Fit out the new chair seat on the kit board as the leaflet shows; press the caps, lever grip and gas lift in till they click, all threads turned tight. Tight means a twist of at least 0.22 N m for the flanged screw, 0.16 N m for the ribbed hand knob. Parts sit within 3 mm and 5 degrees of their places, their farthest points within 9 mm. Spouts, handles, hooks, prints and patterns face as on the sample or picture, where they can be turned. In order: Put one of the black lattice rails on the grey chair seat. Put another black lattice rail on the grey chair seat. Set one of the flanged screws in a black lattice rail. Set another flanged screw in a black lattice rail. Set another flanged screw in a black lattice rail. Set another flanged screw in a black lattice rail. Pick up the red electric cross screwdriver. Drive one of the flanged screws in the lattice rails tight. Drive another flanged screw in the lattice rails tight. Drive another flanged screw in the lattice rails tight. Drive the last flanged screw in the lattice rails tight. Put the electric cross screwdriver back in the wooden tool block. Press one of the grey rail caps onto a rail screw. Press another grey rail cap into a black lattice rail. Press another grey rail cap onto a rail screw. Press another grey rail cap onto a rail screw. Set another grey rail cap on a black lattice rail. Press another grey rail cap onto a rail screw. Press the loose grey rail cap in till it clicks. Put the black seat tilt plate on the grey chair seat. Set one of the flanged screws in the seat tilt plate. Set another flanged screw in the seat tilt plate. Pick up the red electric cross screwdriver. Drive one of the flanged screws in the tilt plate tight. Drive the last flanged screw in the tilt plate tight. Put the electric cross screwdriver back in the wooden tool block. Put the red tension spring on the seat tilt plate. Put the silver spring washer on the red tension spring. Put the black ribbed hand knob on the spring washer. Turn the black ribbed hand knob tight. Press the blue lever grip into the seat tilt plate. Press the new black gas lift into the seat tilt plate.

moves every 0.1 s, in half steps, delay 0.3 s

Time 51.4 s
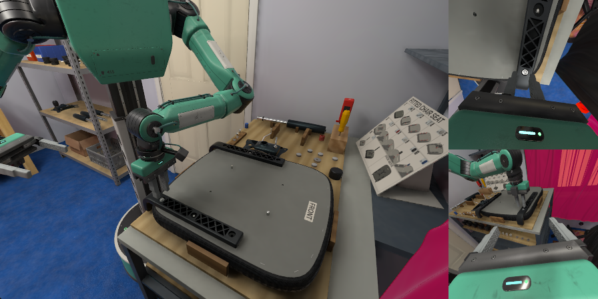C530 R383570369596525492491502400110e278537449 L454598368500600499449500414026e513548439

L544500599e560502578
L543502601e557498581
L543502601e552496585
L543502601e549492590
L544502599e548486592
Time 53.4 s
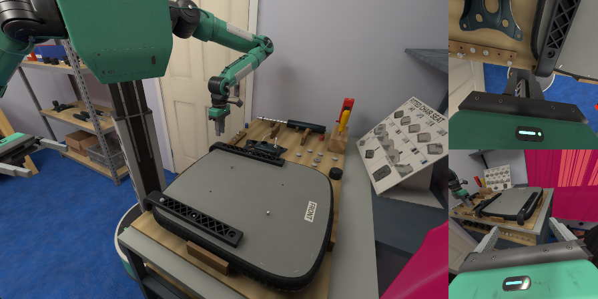C530 R383570369596525492491501400110e278537448 L497600467500600499449499414026e549516536

L503534507
L498516499
L498504499
hold
hold
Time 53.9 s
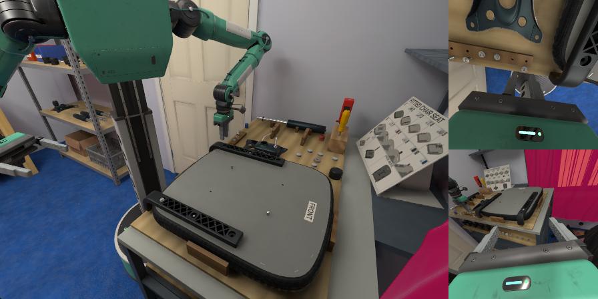C530 R383570369596525492491501400110e278537448 L500610475500600499449500414026e547512543

hold
hold
L498500499
hold
L498498499
L498498499
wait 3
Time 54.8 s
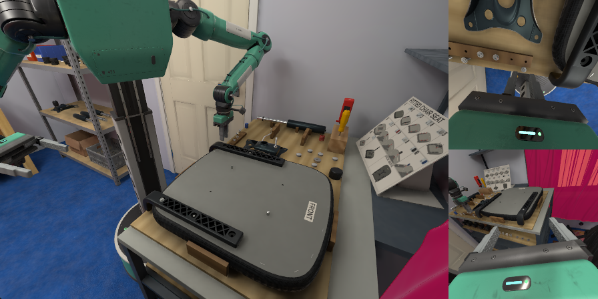C530 R383570369596525492491501400110e278537448 L500610475500600499449500414026e547513543

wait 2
L502512501
L503524499
L502532501
L499532502
L497528501
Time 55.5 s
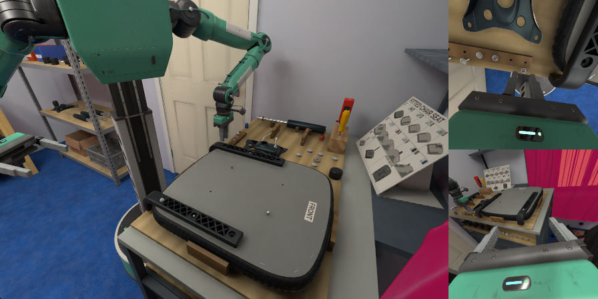C530 R383570369596525492491501400110e278537448 L500612474500600499449500414026e547513542

L498518499e502510489
L500510500
L500502500
hold
hold
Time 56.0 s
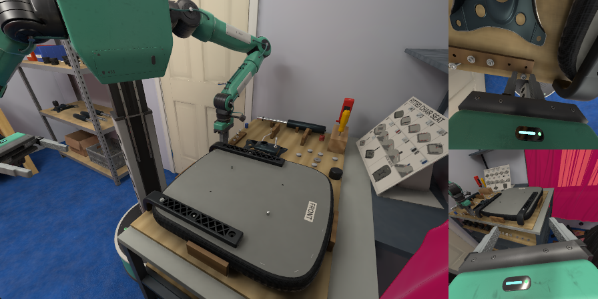C530 R383570369596525492491501400110e278537448 L500619474500600499449500414026e546517540

hold
L499498502500500500474
hold
hold
hold
L498496499
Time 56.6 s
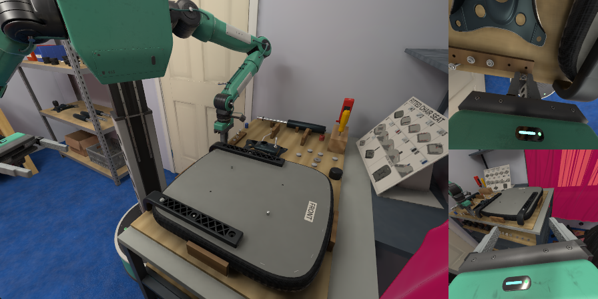C530 R383570369596525492491501400110e278537448 L500619474500600499449500414013e547517540

L498480499
L498458499
L501432491
L502414475
L501414451
L499428426
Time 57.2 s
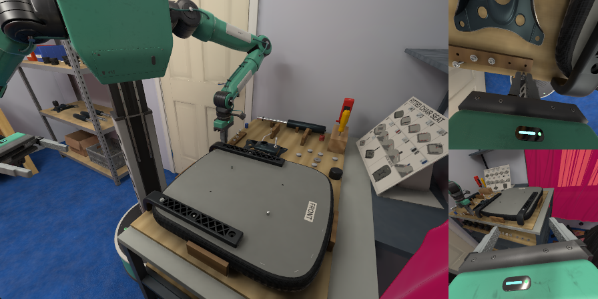C530 R383570369596525492491501400110e278537448 L500617474500600499449500414012e547515541

L501448408
L500464398e516546418
L500478396e514548407
L501488394
L501494394
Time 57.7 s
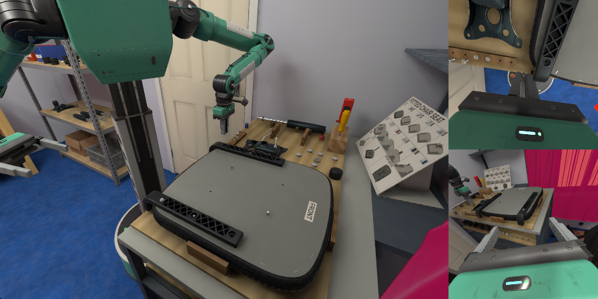C530 R383570369596525492491501400110e278537448 L501596460500600500449500414012e550515535

L501496394
L501494394
L501496394
L501496394e490520404
L501496394e487512404
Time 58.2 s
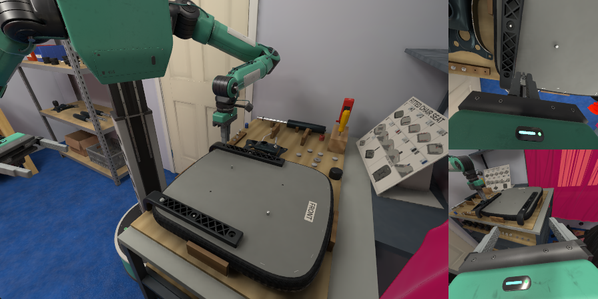C530 R383570369596525492491501400110e278537448 L501593435500600500448500414012e552528509

L501494394
L501494394
L501496397
L501496397
L501494397
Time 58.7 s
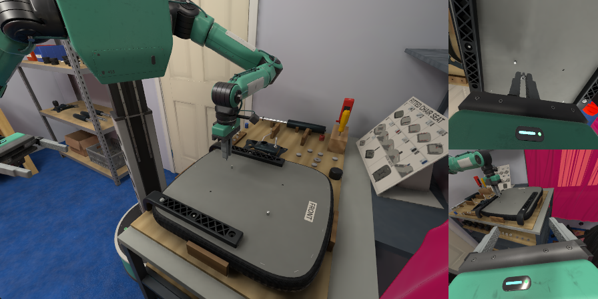C530 R383570369596525492491501400110e278537449 L502592403500600500448500414012e549533484

L501494394
L501494394e462488410
L503496395e460484411
L503494395e454482412
L501496397
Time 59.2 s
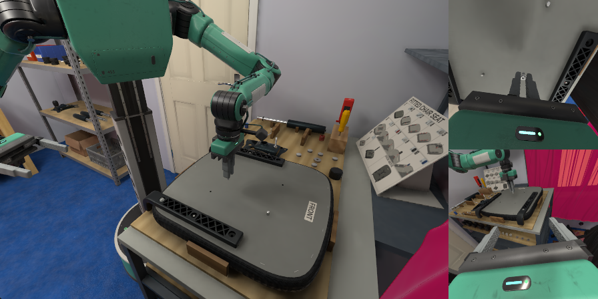C530 R383570369596525492491501400110e278537449 L503591375500600500448500414012e540535460

L502496400
L504500408
L503512428
L503524454
L503530481
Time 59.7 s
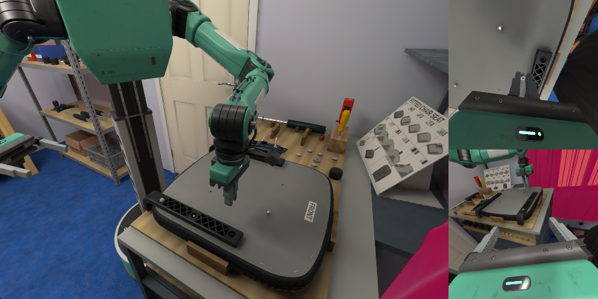C530 R383570369596525492491502400110e278537449 L503590347500600501448501414012e528530437

L502526497
L501516503
hold
hold
hold
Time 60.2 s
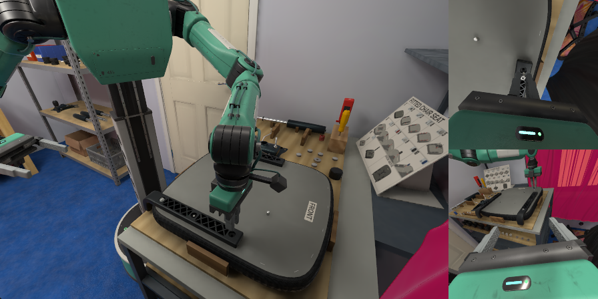C530 R383570369596525492491501400110e278537449 L504596335500600500448500414012e518529427

hold
hold
L503496507
hold
hold
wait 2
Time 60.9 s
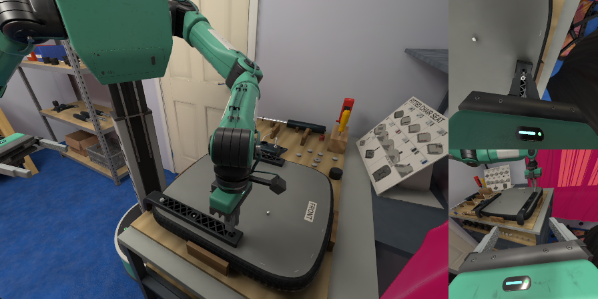C530 R383570369596525492491502400110e278537449 L504597335500600500448500414012e518530427

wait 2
L499512502
L497526501
L497526501
L499514502
L501510503
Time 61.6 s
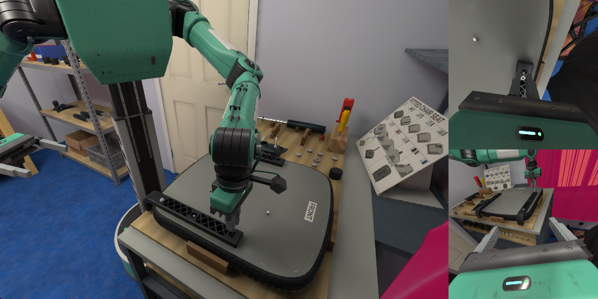C530 R383570369596525492491501400110e278537449 L504598335500600500448500414012e517530427

L501508503
L499504502
hold
hold
hold
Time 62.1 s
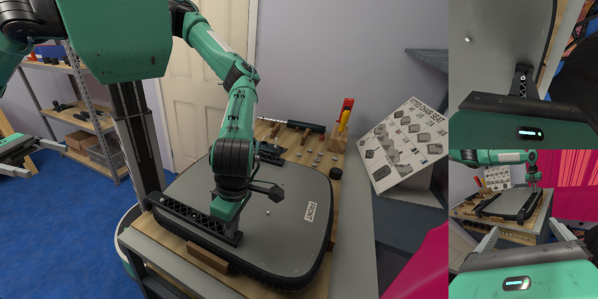C530 R383570369596525492491501400110e278537449 L503602335500600500448500414012e515532427

L503498507
hold
L501498506
hold
L499498502
hold
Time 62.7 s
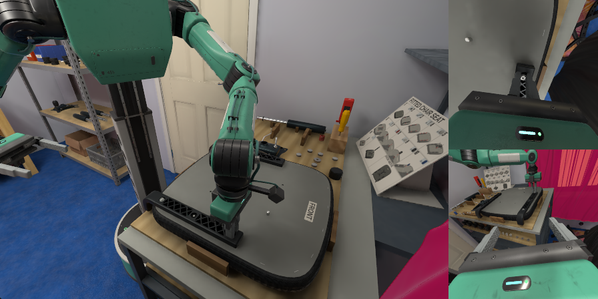C530 R383570369596525492491502400110e278537449 L504603335500600500448500414012e515532427

hold
hold
L501498503500500500514
hold
hold
hold
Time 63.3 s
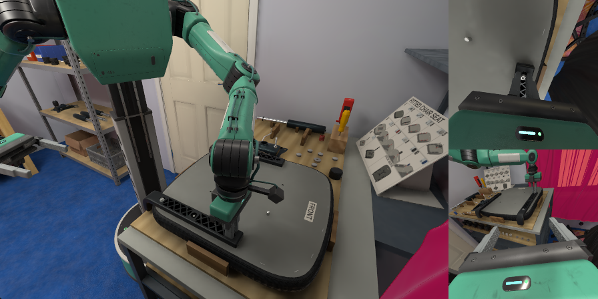C530 R383570369596525492491502400110e278537449 L503603335500600500448500414012e515532427

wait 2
L501492503
L501480503e507488500
L501470513e519486507
L503466528500502500500
L506472551500506500500
L507486575500510500500
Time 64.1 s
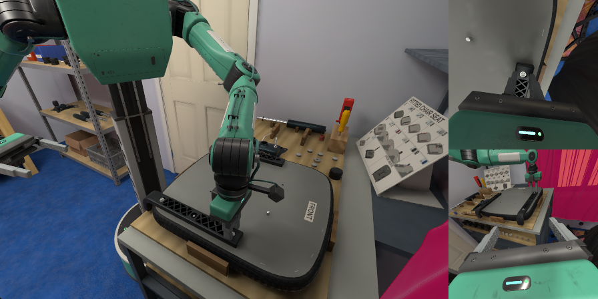C530 R383570369596525492491502400110e278537449 L503601335500600500448500414026e516531427

L508496595500512500500
L508502607500514500500
L509502610502514501500e560508588
L508504611502514501500e556504587
L507502609502514501500e550502589
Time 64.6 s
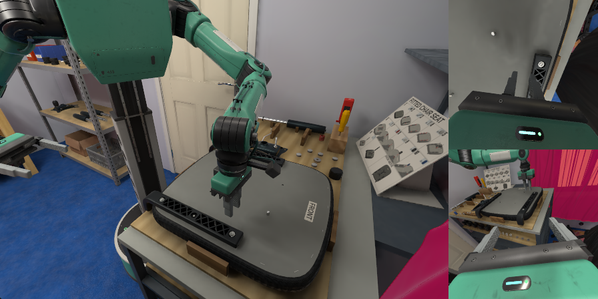C530 R383570369596525492491502400110e278537449 L505596350501600500443500418026e529533440

L507502609502514501500e543502589
L509502610500514500500e539496591
L509504610500514500500e537492592
L509504610502514501500
L508502607502514501500
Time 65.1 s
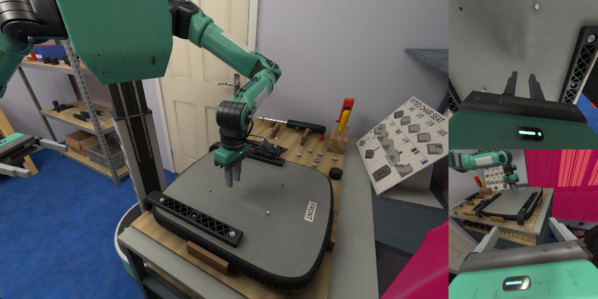C530 R383570369596525492491502400110e278537449 L506597378501600500433500426026e543534464

L507502609502514501500
L507502609500514500500
L509502610500514500500
L507502609502514501500
L508502607502514501500
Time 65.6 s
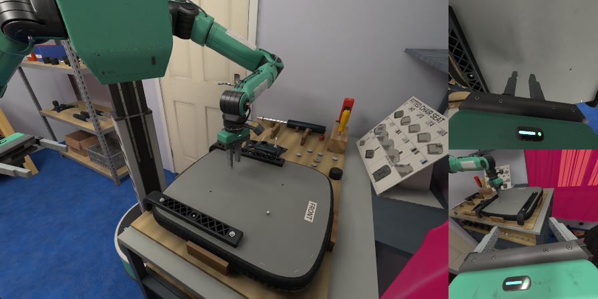C530 R383570369596525492491501400110e278537449 L508598406500600499424500435026e551531489

L508502607500514500500e507454594
L508502607500514500500
L507502609500514500500
L505502608502514501500
L505502608502514501500
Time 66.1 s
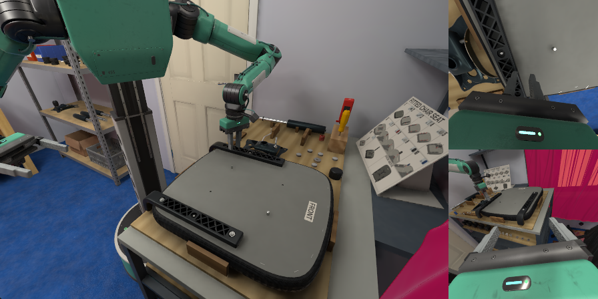C530 R383570369596525492491501400110e278537448 L510599435500600499416500445026e553522515

L508502607500514500500
L507502609500514500500
L506504606500512500500
L506508599500512500500
L505520581500510500500
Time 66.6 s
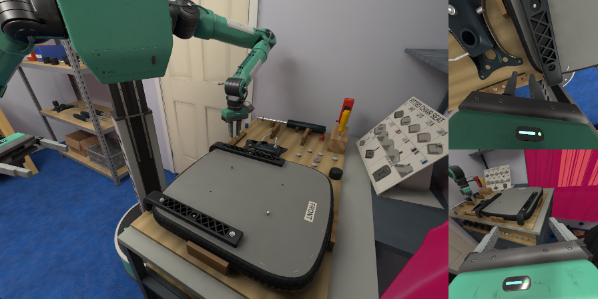C530 R383570369596525492491501400110e278537448 L512600463500600499410499457026e550507539

L503540559500508500500
L502546534
L500538512
L499524502
hold
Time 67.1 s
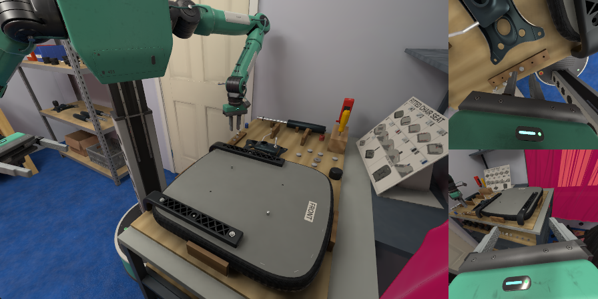C530 R383570369596525492491501400110e278537448 L513605486500600499406499466026e545493553

L497500501501502498500
hold
L500498500500500500500
hold
hold
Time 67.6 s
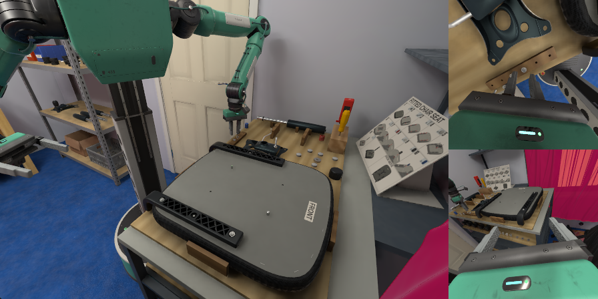C530 R383570369596525492491501400110e278537448 L514611487499600499406499466026e546496551

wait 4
L498500499
L497500498
hold
L498498499
hold
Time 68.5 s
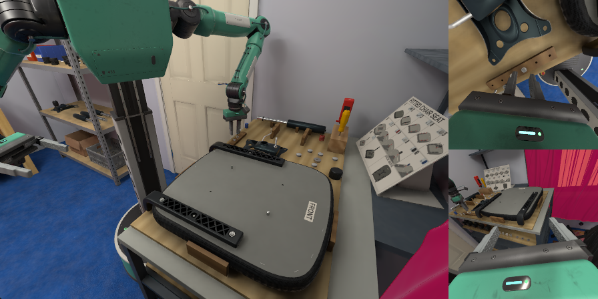C530 R383570369596525492491501400110e278537448 L514611487500600499406499467026e546496551

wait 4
L500488500
L500474500500502500500
L497452501500510500500
L497438501500520500500
L499448502500530500500
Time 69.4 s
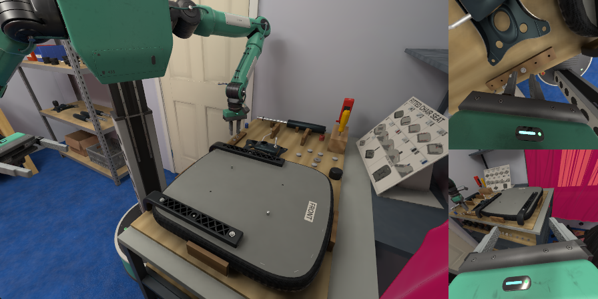C530 R383570369596525492491501400110e278537448 L513610487500600499406499467026e546496551

L500470500500536500500
L498486499500536500500
L500494500500536500500
L499500502501538498500
L499502502501538498500
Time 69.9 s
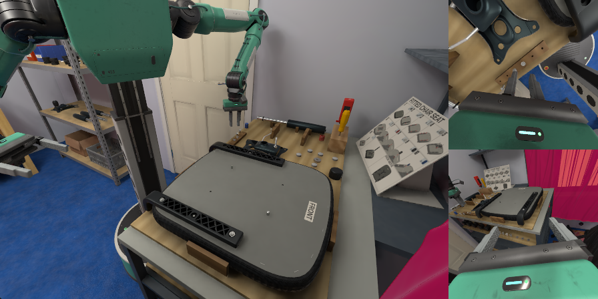C530 R383570369596525492491501400110e278537448 L513598487500600499401499486026e543487555

L498504499500538500500
L500508500500536500500
L500514500500536500500
L497520501500536500500
L497536501500532500500
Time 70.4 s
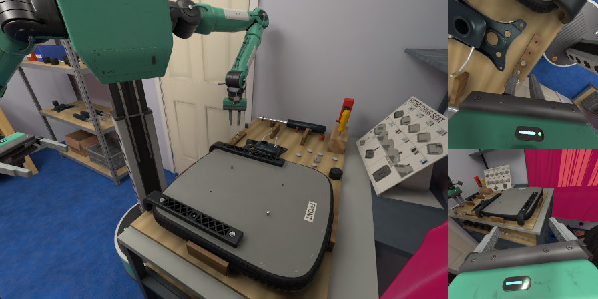C530 R383570369596525492491501400110e278537448 L513598487500600500402500521026e544488555

L498550499500528500500
L500546500500516500500
L499532502
L499516502
hold
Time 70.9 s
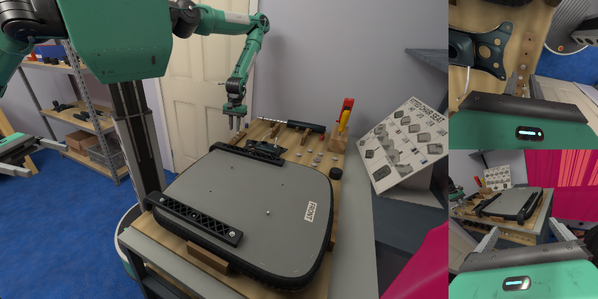C530 R383570369596525492491501400110e278537448 L513606487500600500413500549026e545494553

hold
hold
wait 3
L498510499
L498524499
L498532499
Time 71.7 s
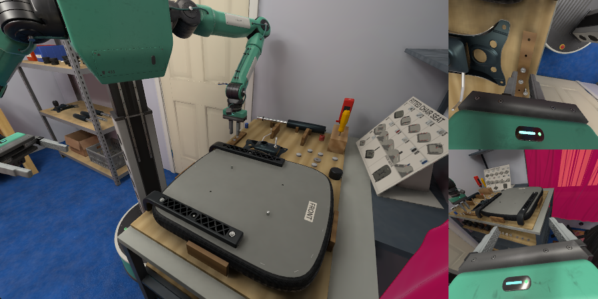C530 R383570369596525492491501400110e278537448 L513611487500600500414500551026e546497551

L498532499
L499526502e507514485
L499518502e505510489
L500508500
hold
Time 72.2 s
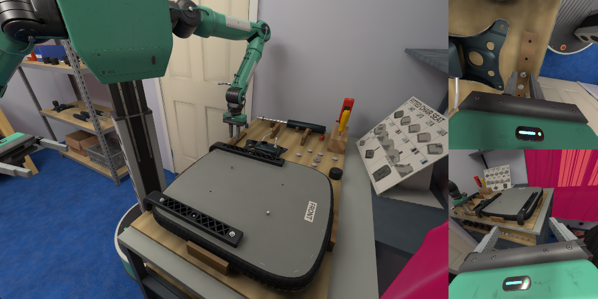C530 R383570369596525492491501400110e278537448 L513617486500600500414500551026e546501549

hold
hold
L500500500500500500474
hold
hold
hold
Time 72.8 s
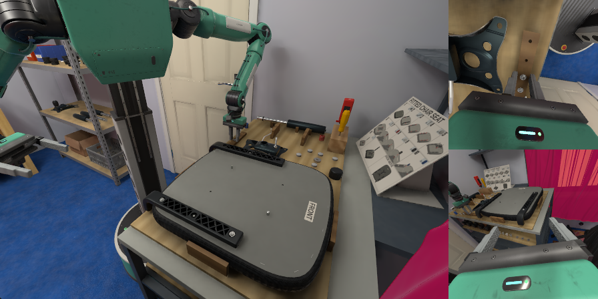C530 R383570369596525492491501400110e278537448 L513619487500600500414500551026e547503548

hold
hold
L498488499
L498470499
L497454493
L492450483
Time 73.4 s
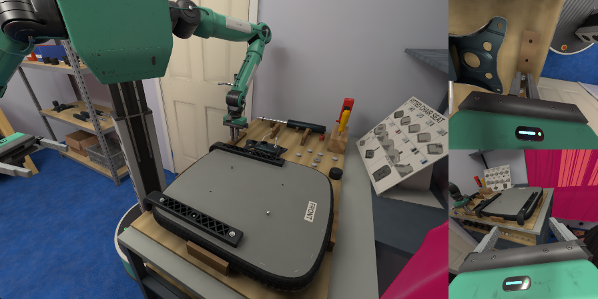C530 R383570369596525492491501400110e278537448 L513620487500600500414500551012e547503548

L485452464
L481454443
L477456428
L473458419498500499500
L471458418
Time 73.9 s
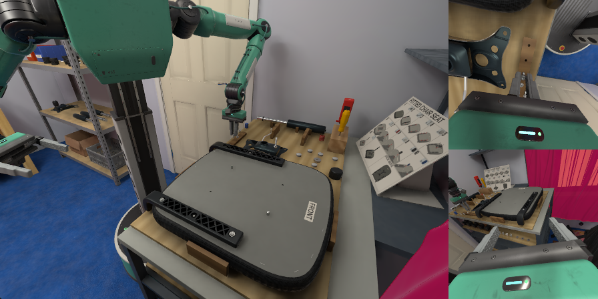C530 R383570369596525492491501400110e278537448 L512609483500600500414500551012e547499549

L471456418
L473460419e517544428
L474464422
L477476436
L484498454
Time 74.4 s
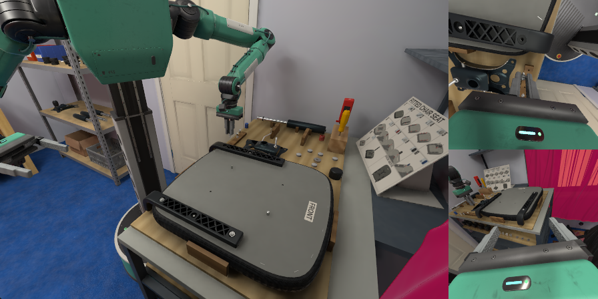C530 R383570369596525492491501400110e278537448 L506598462500600499414501551012e550510537

L490514475
L495522492
L497520501
hold
L499502502
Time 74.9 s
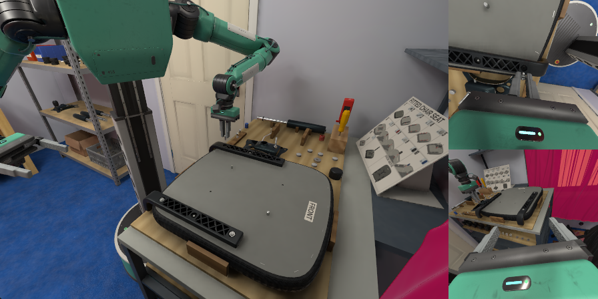C530 R383570369596525492491501400110e278537448 L501594447500600499414501551012e553519522

hold
hold
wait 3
L499512502
L498524503
L498522503
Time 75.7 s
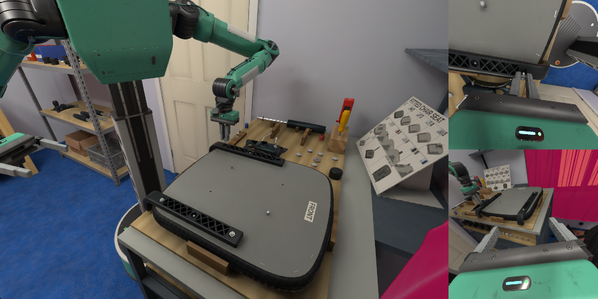C530 R383570369596525492491501400110e278537448 L501597447500600499414501551012e552520522

L499514502
L499510502
L499510502
hold
hold
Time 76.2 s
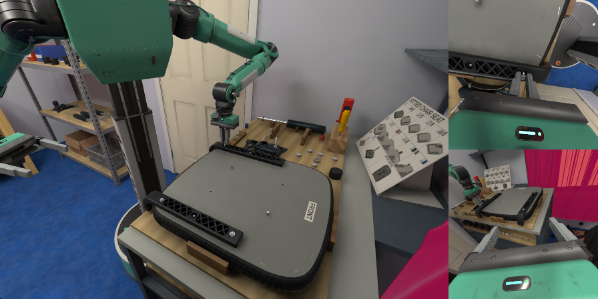C530 R383570369596525492491501400110e278537448 L501602447500600499414501551012e552522522

hold
L499498502500500500514
hold
hold
hold
hold
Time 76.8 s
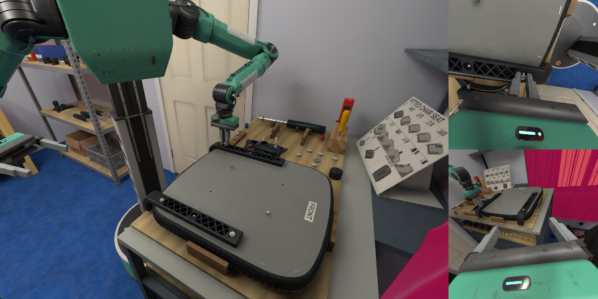C530 R383570369596525492491501400110e278537448 L501603447500600499414501551021e552523522

hold
L499494502
L499482502
L501472510
L507470523
L516478546
L524494570
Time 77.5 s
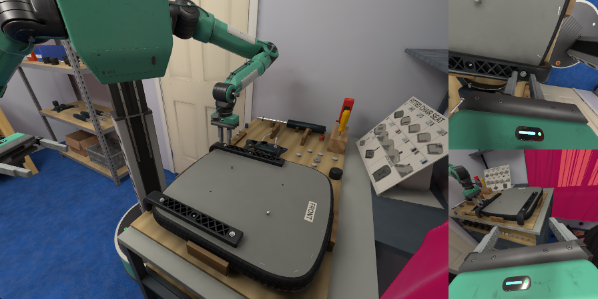C530 R383570369596525492491501400110e278537448 L501601448500600499414501551026e552522522

L530506590
L532512599
L534514600
L536514601
L535514598
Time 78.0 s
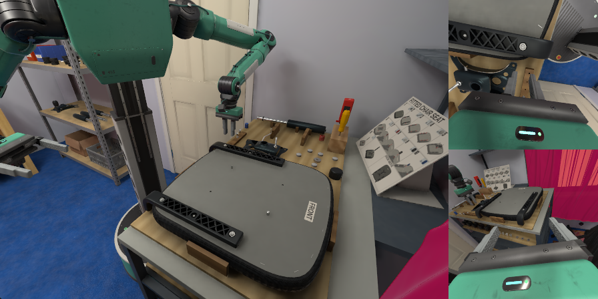C530 R383570369596525492491501400110e278537448 L507598464500600499414501551026e551511536

L533516594
L526522578
L519530557
L512534534
L504530512
